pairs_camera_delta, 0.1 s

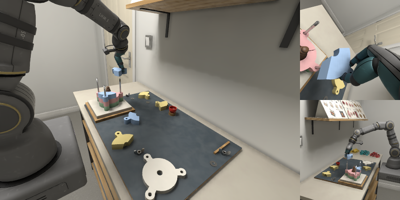R -146 -160 707, 19 82 54, -47 -41 78, 8, tips 14 24 104, 13 52 105, 6 38 53. Base. Camera 409, 5 -89 -45

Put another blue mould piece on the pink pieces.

position x=-26 y=+15 z=+8 rotation rx=+0.4 ry=-6.3 rz=-1.9 grip=-8 thumb thumb_x=+4 thumb_y=+31 thumb_z=-14 index index_x=+7 index_y=-30 index_z=-16 middle middle_x=+0 middle_y=+0 middle_z=+0 | base forward=+0 left=+0 turn_left=+0.0
